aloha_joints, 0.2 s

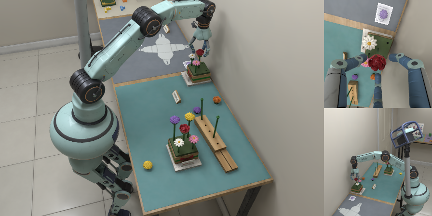R joints -37 44 53 -5 77 39, 511 387 1046, 1 0 -100, 100 0 1, 59, tips 0 -37 147, 33 19 147, -33 19 147. Torso joints 283. Base. Camera 316 -913 1944, -1 69 -72, 100 1 -1
[-0.653, 0.776, 0.920, -0.086, 1.338, 0.673, 0.41, 0.000, -0.037, 0.147, 0.033, 0.019, 0.147, -0.033, 0.019, 0.147, 0.283, 0.000, 0.000, 0.000]

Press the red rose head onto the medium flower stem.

[-0.652, 0.781, 0.929, -0.087, 1.323, 0.673, 0.36, 0.000, -0.032, 0.147, 0.029, 0.017, 0.147, -0.030, 0.017, 0.147, 0.283, 0.000, 0.000, 0.000]
